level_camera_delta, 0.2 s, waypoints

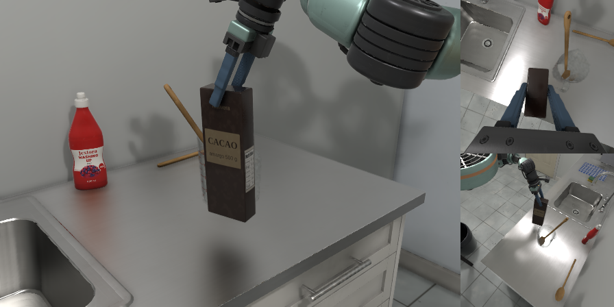R -10 182 783, -35 92 21, 56 2 83, 42. Camera 464, 0 35 94, 100 0 0

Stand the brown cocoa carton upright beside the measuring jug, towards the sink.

R450501513500495501496
